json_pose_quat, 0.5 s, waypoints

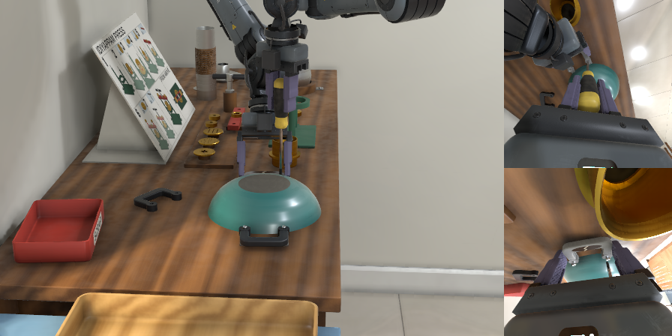R 70 -101 23, 26 43 -87, -86 51 0, 85. L 55 -58 179, 1 1 -100, -37 93 0, 30. Base. Camera 904 1323 643, -46 -82 -35, -87 49 -1
{"right": {"position": [0.070, -0.101, 0.023], "rotation": [0.225, -0.480, 0.839, 0.126], "gripper": 0.085}, "left": {"position": [0.055, -0.058, 0.179], "rotation": [0.004, -0.190, 0.982, 0.003], "gripper": 0.030}, "base": [0.000, 0.000, 0.000]}

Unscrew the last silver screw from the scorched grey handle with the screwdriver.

{"right": {"gripper": 0.075}, "left": {"position": [0.056, -0.057, 0.180], "rotation": [0.002, 0.351, 0.937, 0.000], "gripper": 0.000}}
